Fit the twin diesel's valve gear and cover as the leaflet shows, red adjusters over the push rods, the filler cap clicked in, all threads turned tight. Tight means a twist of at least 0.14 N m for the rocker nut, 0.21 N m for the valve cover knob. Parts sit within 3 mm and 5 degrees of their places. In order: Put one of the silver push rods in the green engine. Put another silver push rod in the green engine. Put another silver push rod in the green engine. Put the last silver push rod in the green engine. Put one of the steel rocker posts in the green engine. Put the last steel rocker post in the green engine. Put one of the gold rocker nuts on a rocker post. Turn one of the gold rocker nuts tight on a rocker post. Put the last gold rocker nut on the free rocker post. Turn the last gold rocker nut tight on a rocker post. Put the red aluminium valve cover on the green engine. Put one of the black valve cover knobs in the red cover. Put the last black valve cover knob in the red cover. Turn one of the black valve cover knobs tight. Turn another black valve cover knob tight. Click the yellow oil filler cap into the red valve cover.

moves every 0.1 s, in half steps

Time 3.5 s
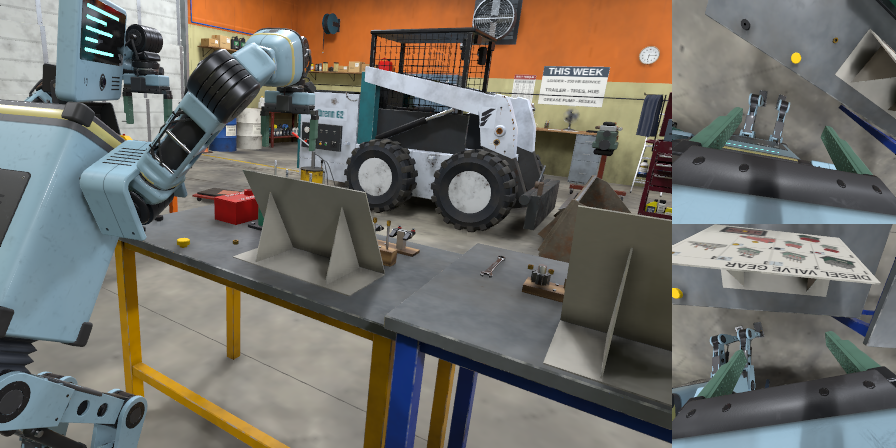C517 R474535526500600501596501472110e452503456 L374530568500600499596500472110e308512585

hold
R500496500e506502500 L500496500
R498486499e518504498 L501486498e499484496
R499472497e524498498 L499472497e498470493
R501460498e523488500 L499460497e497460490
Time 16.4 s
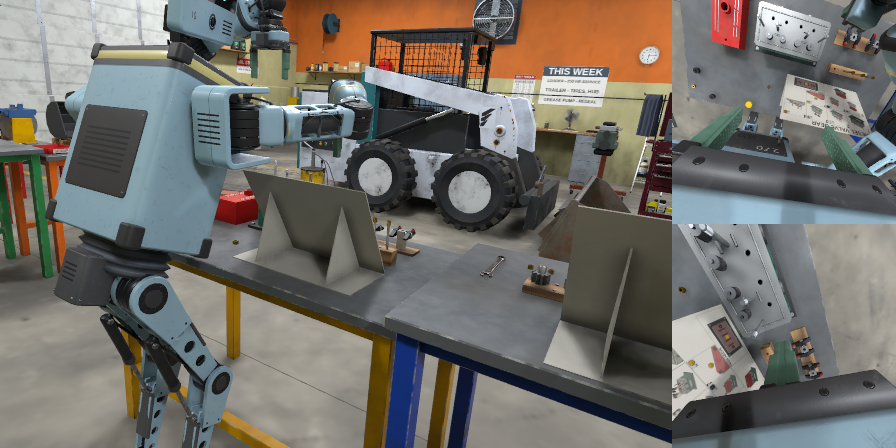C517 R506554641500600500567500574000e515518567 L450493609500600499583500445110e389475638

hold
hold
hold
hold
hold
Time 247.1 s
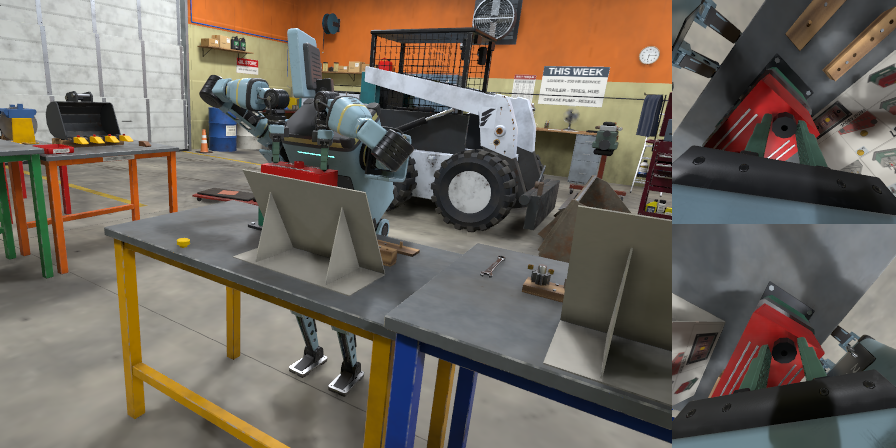C517 R451564663501600500482500598042e387506706 L496563634499600500495500400041e546540583

L499500502
R500500500499498502500
R500498500499492502500e496510492 L500500500500492500500e508484503
R500498500500454500500e488530481 L500500500500454500500e536442511
R502500501500414500500 L500500500500414500500e549424517
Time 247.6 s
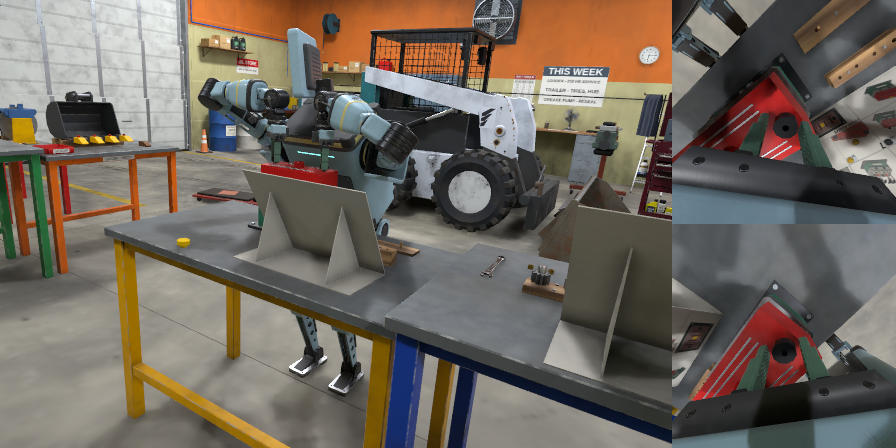C517 R451564663500600500459500591042e385509704 L496564634499600500518500402042e549535584

R500500500500396500500 L501498498500396500500
R500500500500394500500 L500500500500394500500e525458513
R500500500500394500500 L500500500501394503500
R500502500500396500500 L500500500499398502500
R500502500499396502500 L503500499500396500500
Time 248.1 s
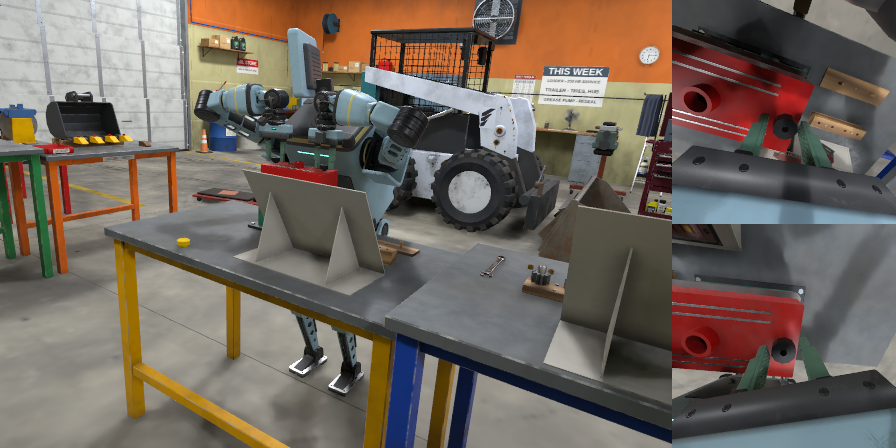C517 R451564663500600500401500516042e382520698 L496564634499600499592500461042e556523588

R500500500501394503500e500530477 L500500500502394501500
R502500501502394501500 L500500500502394501500
R502500501500394500500 L500498500500392500500
R500500500500394500500 L500498500499392502500e515466518
R500500500500392500500 L500500500499394502500
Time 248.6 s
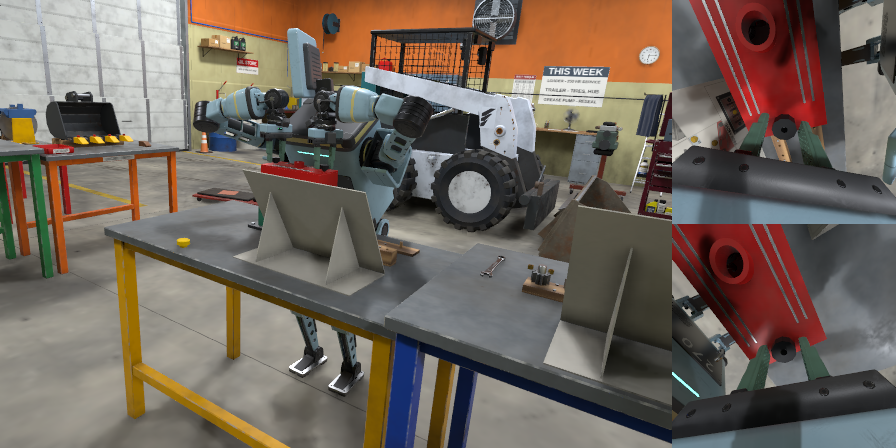C517 R451564664500600500433500426042e382530691 L496563634499600499582501557042e560515592

R501500498500394500500 L502500501500394500500e509480512
R500502500499396502500e505530480 L500502500502396501500
R500500500499398502500e503510492 L498500499501398503500e502500501
R500500500499398502500e500496500 L500498500500398500500e496510492
R500500500500398500500e499492504 L502500501500398500500e496508494
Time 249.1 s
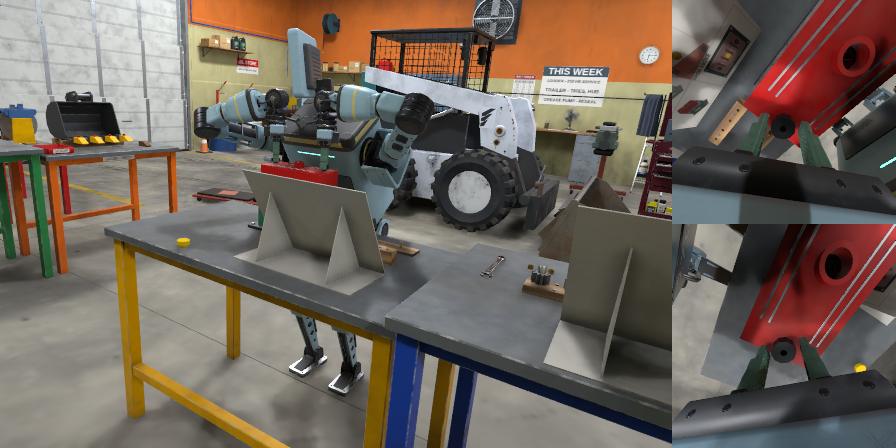C517 R451564663500600500523500403042e383535688 L496563634500600500500500600042e561513593

R500500500502398501500e498502499 L500502500500398500500
R500500500500398500500e501504496 L500500500499398502500e500502500
R500500500500398500500e501504498 L500500500499398502500
R498500499500398500500e499496502 L500500500502398501500e499506497
R500500500499398502500e501500498 L500498500502398501500e499506496
